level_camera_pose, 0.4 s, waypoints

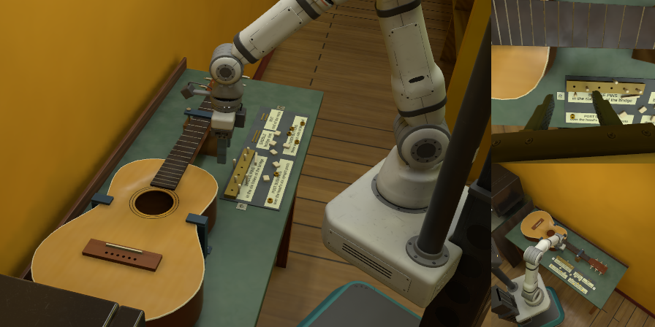R -9 810 1101, 0 100 -1, 12 1 99, 57. Base. Camera 940, 3 61 79, 100 -5 0
R498703525500600499512501599057 B500500500

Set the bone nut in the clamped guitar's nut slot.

R518718555500600500507500600057
